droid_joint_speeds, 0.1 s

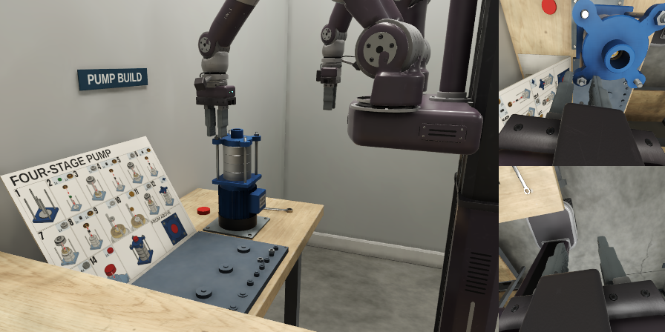R joints 25 1 22 131 1 25 -29, 288 -294 1043, 1 0 -100, 6 -100 0, 44. L joints -12 32 23 82 1 43 -83, 494 95 999, -1 0 -100, -100 9 1, 26. Torso joints 780. Base. Camera -24 996 1180, 41 -88 -26, -91 -42 0

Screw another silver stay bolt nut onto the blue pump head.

[0.00, -0.01, 0.00, 0.01, 0.00, 0.00, 0.00, 0.53, 0.02, -0.37, -0.03, 0.25, -0.01, 0.15, 0.07, 0.72, 0.000, 0.000, 0.000, 0.00]
